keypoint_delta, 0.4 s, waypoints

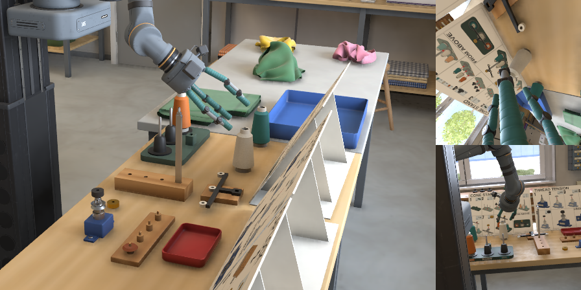R 56 528 1531, 77 64 0, -64 77 0, 74. Base. Camera 682, 1 37 93, 100 -3 0

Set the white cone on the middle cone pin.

R547565502500500498500500499 B500500500
